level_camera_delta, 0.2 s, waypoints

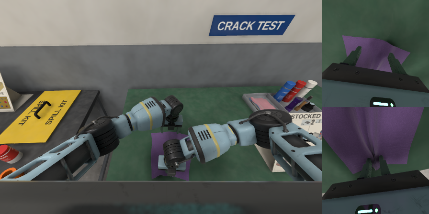R 45 629 185, 0 100 0, 100 0 -7, 22. L 51 590 382, -1 100 0, 100 1 -4, 77. Base. Head 0 46. Camera 643, 0 72 70, 100 0 0

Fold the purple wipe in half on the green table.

R500502499501498500497 L504513500500499500497 B500500500 E499500
